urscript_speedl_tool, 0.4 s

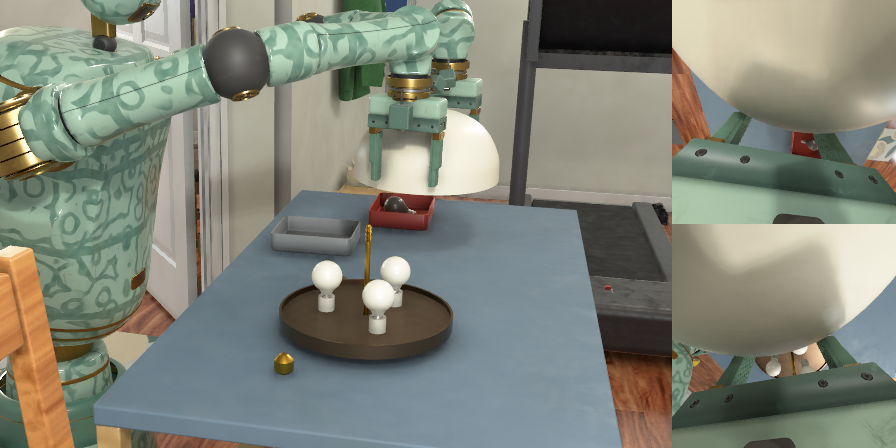R 112 325 1338, -1 100 -2, 93 0 -37, 81. L 202 325 1562, 2 100 1, -93 1 37, 81. Base. Camera 526, 1 29 96, 100 -2 0

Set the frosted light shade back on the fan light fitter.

speedl(in_tool([-0.188, 0.014, -0.030, -0.01, 0.00, -0.15]), a=5) # right
rq_move(69) # right
speedl(in_tool([0.189, 0.018, -0.029, 0.00, 0.00, -0.15]), a=5) # left
rq_move(68) # left
set_base([0.000, 0.000, 0.000])
